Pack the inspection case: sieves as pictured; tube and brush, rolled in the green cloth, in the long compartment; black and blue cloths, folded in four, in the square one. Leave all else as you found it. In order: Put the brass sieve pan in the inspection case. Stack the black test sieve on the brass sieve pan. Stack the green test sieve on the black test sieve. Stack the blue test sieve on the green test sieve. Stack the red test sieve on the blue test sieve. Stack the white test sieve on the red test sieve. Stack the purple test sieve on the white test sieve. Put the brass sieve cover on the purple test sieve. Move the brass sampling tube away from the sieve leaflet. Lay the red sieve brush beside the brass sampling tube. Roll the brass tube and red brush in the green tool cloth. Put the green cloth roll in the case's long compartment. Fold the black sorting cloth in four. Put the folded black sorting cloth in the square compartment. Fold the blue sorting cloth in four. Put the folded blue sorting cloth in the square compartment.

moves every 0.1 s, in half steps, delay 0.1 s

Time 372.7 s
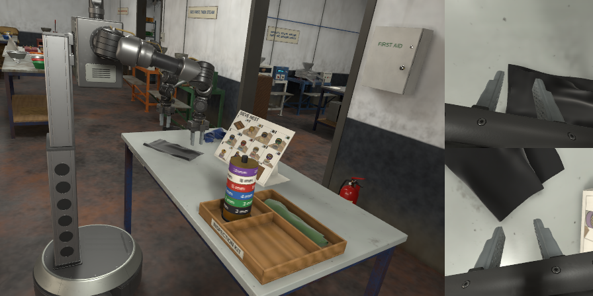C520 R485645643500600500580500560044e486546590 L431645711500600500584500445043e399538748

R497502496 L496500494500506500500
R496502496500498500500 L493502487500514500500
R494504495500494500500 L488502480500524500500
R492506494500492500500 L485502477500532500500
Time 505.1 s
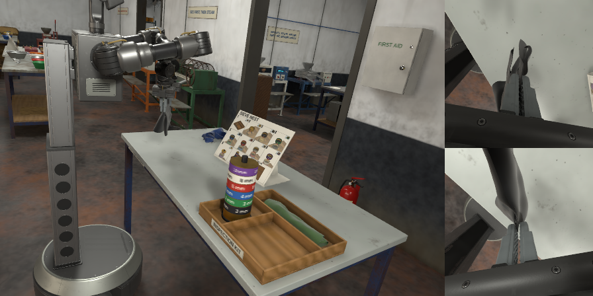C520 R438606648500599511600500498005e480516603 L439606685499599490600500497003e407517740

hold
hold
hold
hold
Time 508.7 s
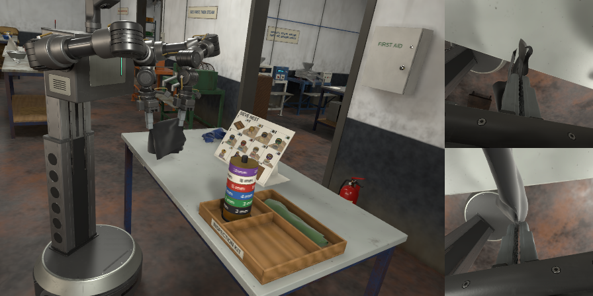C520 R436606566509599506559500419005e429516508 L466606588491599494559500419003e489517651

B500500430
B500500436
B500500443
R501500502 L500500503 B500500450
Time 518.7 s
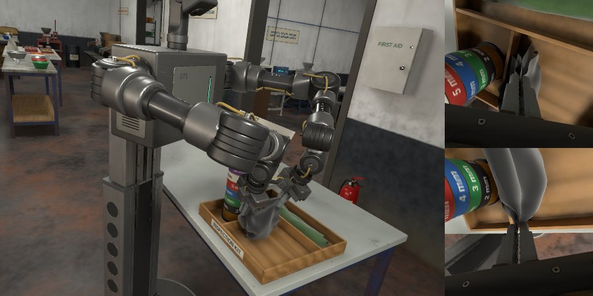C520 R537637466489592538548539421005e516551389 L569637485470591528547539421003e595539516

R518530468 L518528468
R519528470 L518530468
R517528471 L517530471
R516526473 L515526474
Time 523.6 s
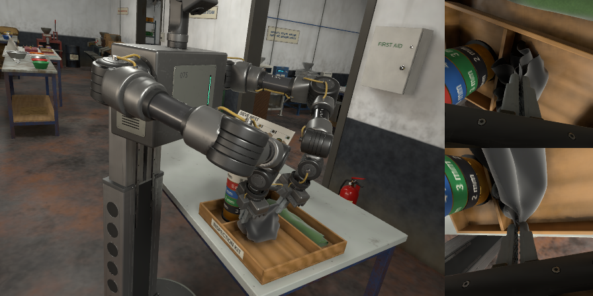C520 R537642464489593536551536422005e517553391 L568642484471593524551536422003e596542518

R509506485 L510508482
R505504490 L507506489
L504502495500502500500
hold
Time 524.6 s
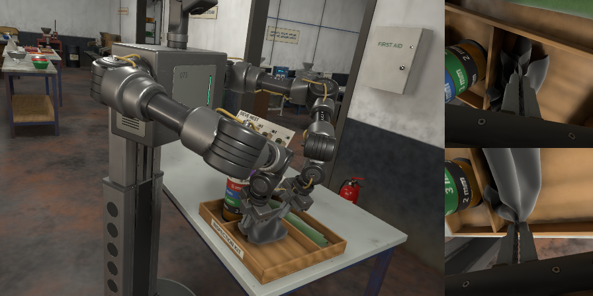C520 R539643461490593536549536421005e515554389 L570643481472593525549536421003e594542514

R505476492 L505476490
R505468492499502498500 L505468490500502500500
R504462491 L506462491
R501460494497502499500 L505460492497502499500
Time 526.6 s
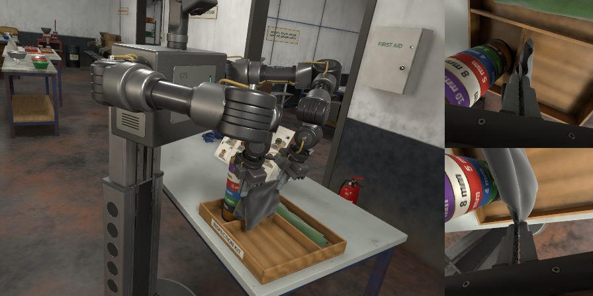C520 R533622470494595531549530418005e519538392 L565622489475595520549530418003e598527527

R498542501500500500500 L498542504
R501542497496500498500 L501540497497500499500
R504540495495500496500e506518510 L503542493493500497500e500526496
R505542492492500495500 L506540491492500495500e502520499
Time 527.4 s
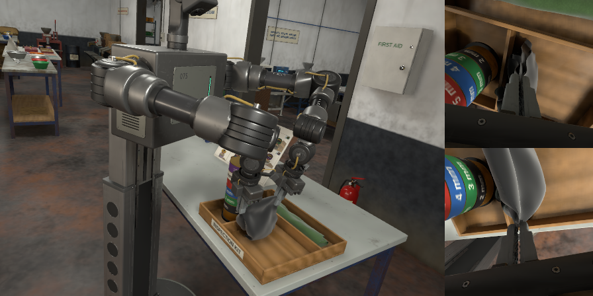C520 R534636468498597524550522416005e521547396 L566636488480597513550522416003e599537527

R505518492486500492500 L505520490486500492500
R507522489487500494500 L507522489489500493500
R510528482489500493500 L510528482489500493500
R511532477491500494500 L512530478491500494500
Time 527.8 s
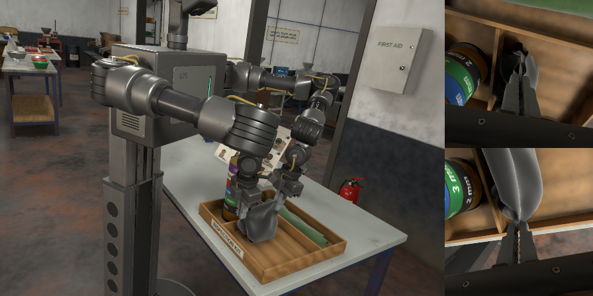C520 R536641466503599515551511415005e524548401 L567641485485599504551511415003e600541530

R514532473492500495500 L514532473492500495500
R514530470 L514530470
R515530472 L515530472
R514530473 L514528473
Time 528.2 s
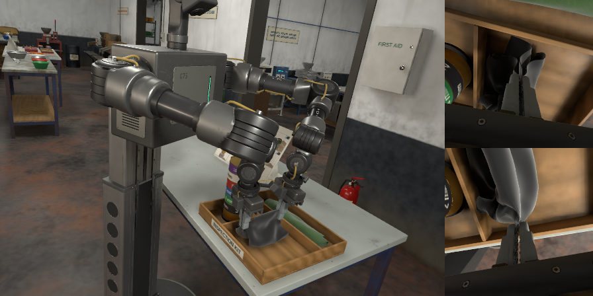C520 R538647461505599511551507414005e523551400 L570647481487599501551508414003e599545528

R511526477 L511526477
R511520479 L511520479
R508514486 L508514486
R505510490 L506510491
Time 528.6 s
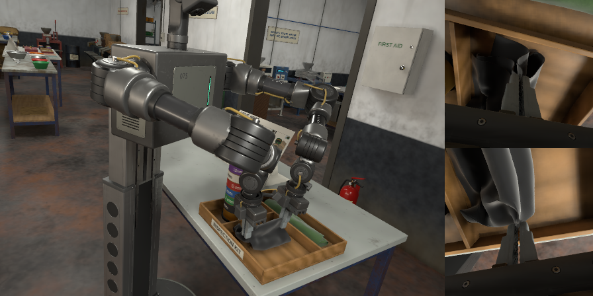C520 R540652457505599511551507414005e521555397 L572652476487599501551508414003e597549523

L502506496499500498500
hold
hold
hold
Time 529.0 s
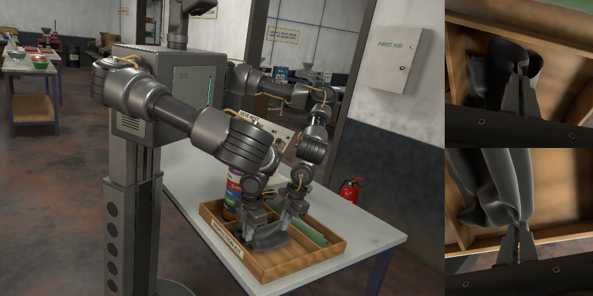C520 R541652456505599511551507414005e520555397 L573653475487599501551507414003e597549523

R502504496 L502504496
R505508492 L505508492
R507514489 L507514489
R509518485 L509518485
R512522481 L510520482
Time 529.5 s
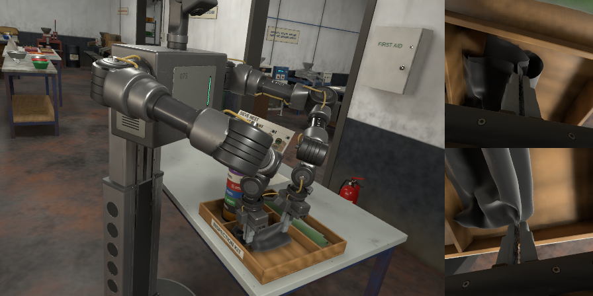C520 R542654455505599511551507414005e520556396 L573654474487599501551507414003e597550522

R511522479e495508496 L511522479
R512520478e496502493 L512520478
R513518480e494508494 L514520477
R512518478e492510491 L514518477
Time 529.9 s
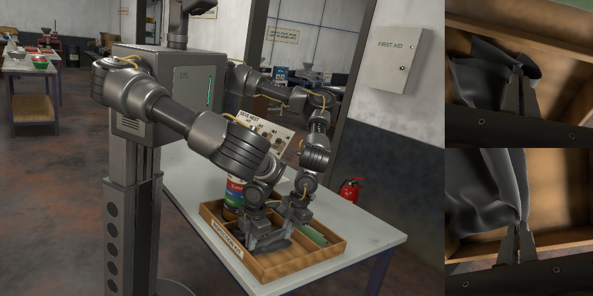C520 R544658450505599511551507414005e519558395 L576658470487599501551507414003e594554517

R512516478503500501500e491508489 L512516478501500502500
R513514475504500502500 L512514478503500501500
R515510474504500502500 L514510477504500502500
R513508480507500503500 L513508480506500501500
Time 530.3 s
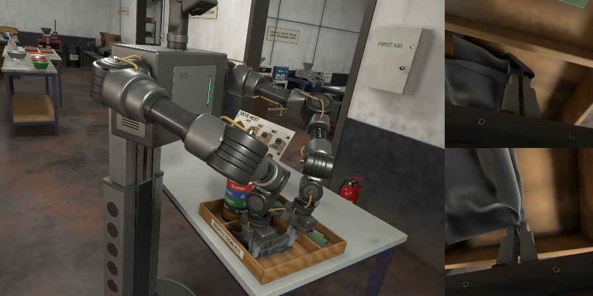C520 R547661446504599513551509415005e517559393 L578661465486599502551509414003e592556512

R511506484507500503500 L512508485507500503500
R509502488 L509504488506500501500
R505502492504500502500 L505500490504500502500
R502502496501500502490 L502500496
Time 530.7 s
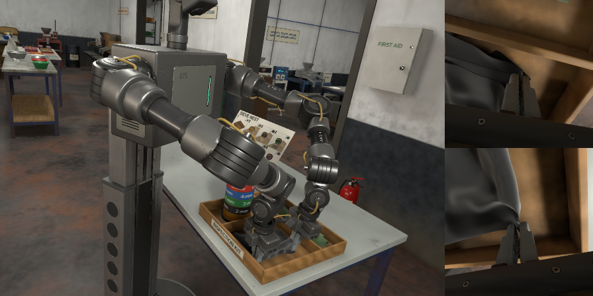C520 R549662443502599516551513415006e515560391 L580662462485599506551513415003e589557507

hold
hold
R502500499
hold
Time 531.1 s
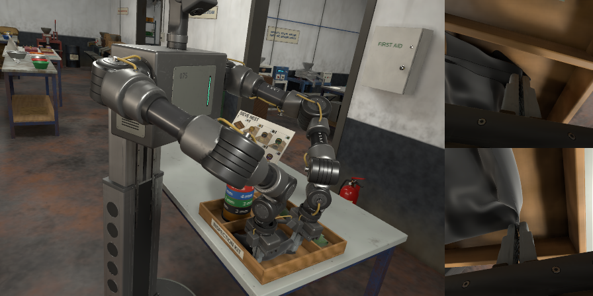C520 R549662443501598517551514415004e515560391 L580662462484599506551514415003e588557507

hold
hold
hold
R502492499496500498500 L500490500497500499500
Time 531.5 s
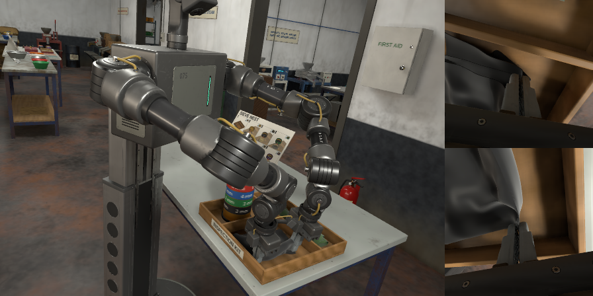C520 R549662443501598517551514415004e515560391 L580662462484599506551514415003e588557507

R501482497495500496500 L502478499496500498500
R502466499492500495500 L503464498493500497500
R501456497493502497500 L502456499492500495500e518464522
R502448499492500495500 L501448497492500495500e517456520
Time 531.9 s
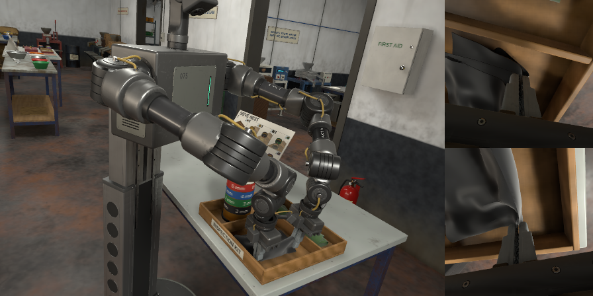C520 R549656443504599514551509415003e516556390 L581657462486599503551509414003e591553511

R501444497493500497500 L501444497493500497500
R502444499493500497500 L501444497493500497500
R502444496493500497500 L502446496
R502446496e506452501 L503446498496500498500
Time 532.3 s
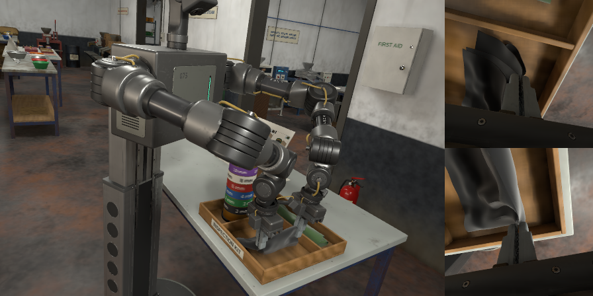C520 R549647442506599510551505414003e517549390 L581647461489599499551505414003e593546513

R502444496496500498500 L502442496496500498500
R502444496496500498500 L502442496495500496500
R504444495495500496500 L504444495496500498500
R506444491493500497500 L506444491494500499500
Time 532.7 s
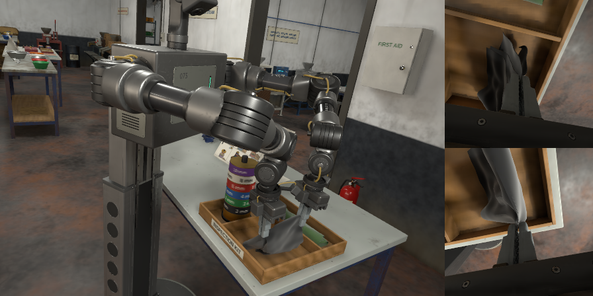C520 R550635441509599507552501414003e517538389 L582635460491599496551501414003e595537517

R507446489494500499500 L509446488494500499500
R512448485494500499500 L511448484493500497500e499458506
R513450480493500497500 L513450480495500496500e495462496
R516454476495500496500 L516454476495500496500e495468496
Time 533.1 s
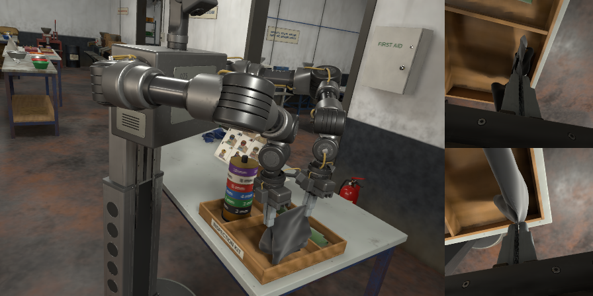C520 R552626439510599503551498414003e517532389 L584626458492599492551497414003e596532518

R516456473495500496500 L516456473495500496500
R516466473496500498500 L518466475495500496500
R515470479496500498500 L514470477496500498500
R509484488 L509484488
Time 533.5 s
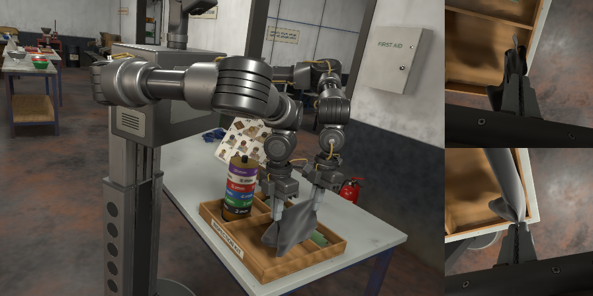C520 R555618434512599500551494414003e515525388 L587618453494599489551494414003e595526517

hold
R500500500
hold
hold
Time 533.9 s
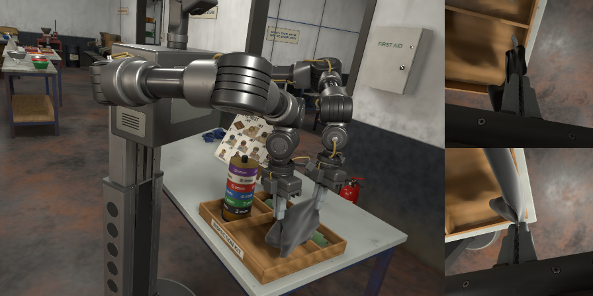C520 R556616433513599500551493414003e515524388 L588616452494599489551493414003e594525517

hold
hold
hold
hold
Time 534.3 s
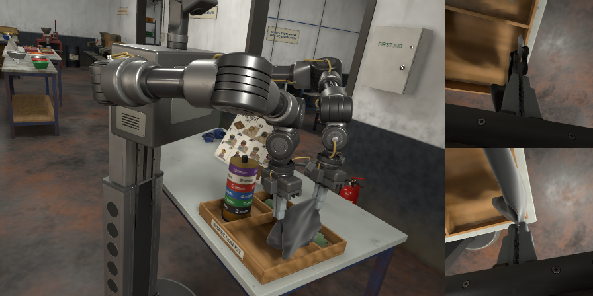C520 R556616433513599500551493414003e515524388 L588616452494599489551493414003e594525517

hold
hold
hold
hold
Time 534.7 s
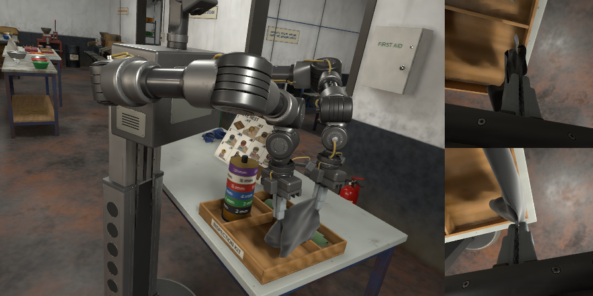C520 R556616433513599500551493414003e515524388 L588617452494599489551493414003e594525517

hold
hold
hold
hold
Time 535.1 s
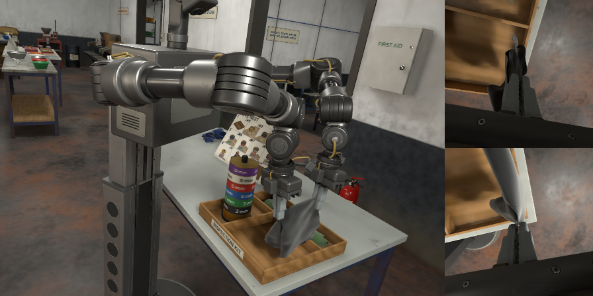C520 R556616433513599500551493414003e515524388 L588617452494599489551493414003e594525517

hold
hold
hold
R503500493497500499500 L503500493497500499500
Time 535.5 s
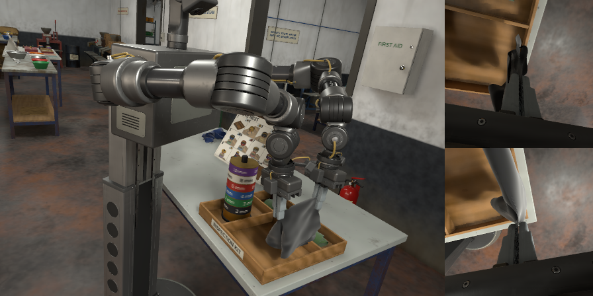C520 R556616433513599500551493414003e515524388 L588616452494599489551493414003e594525517

R508500486 L508500486
R514500477496500498500 L513500475496500498500
R519500470496500498500 L519500470496500498500
R522500463495500496500e496492498 L521500466495500496500
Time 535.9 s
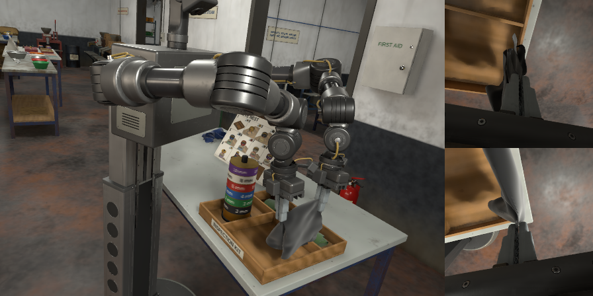C520 R558616429513599498551491415003e514524387 L590617448495599487551491414003e593526514

R522500463495500496500 L523500465495500496500
R523500465495500496500 L520500464495500496500
R522500463493500497500 L523500465493500497500
R524502462493500497500 L522502463492500495500
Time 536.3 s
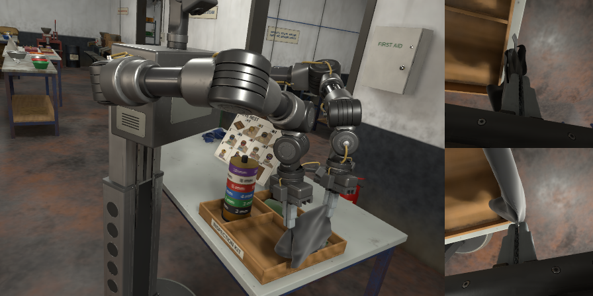C520 R563617422515599495551487415004e513523386 L594617441497599484551487415003e591527510

R524504462492500495500 L525506464492500495500
R523508465492500495500 L523510465492500495500
R520514467492500495500 L522514467492500495500
R518522472493500497500 L518522472492500495500
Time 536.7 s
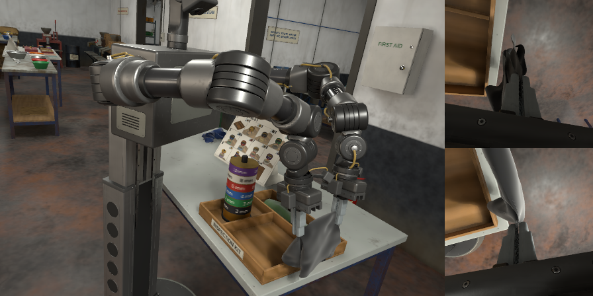C520 R567618415518598490551482416004e513524386 L599618434500598479550482415003e589530506

R514530477495500496500 L514528477
R509534488 L508534486496500498500
R501538497 L502538496
R495540508 L495540508
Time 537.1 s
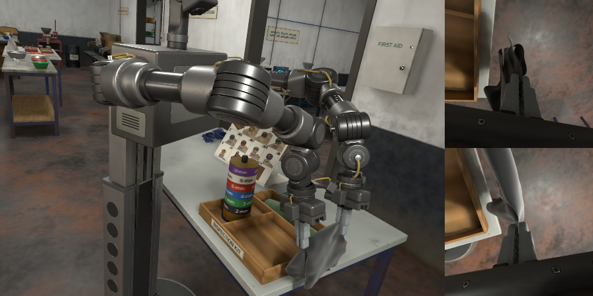C520 R569625412519597488550480416004e514529386 L600625431501597477550479416003e588535504

R492538514e511524510 L494536513
R489530521e509512511 L488530522
R485520528e509510511 L483522529e513504525
R480512533 L480514533
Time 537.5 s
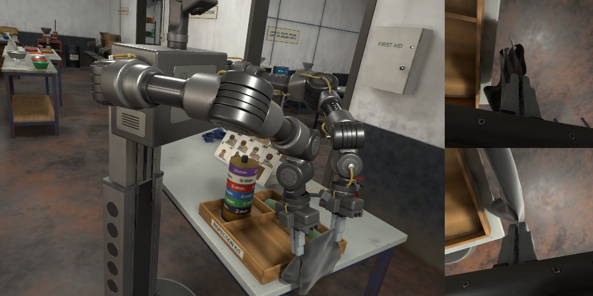C520 R567631415519597488550479416004e515532387 L599631434502597477550479416003e589538505

R478508537 L479508534
R477510535 L477508535
R477510535 L477508535
R477510535 L478510537
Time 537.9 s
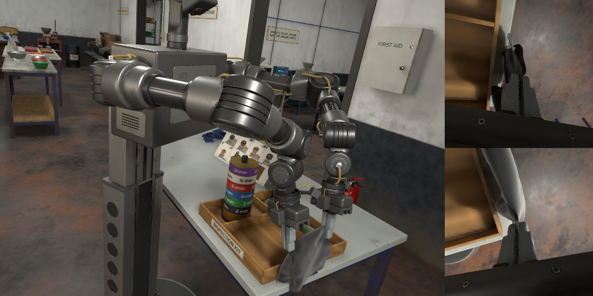C520 R563633421520597488550479416004e517534389 L595633440502597477550479416003e593538511

R477510535 L480512536
R479512534 L479512534
R480512533 L480512533
R480514533 L480514533
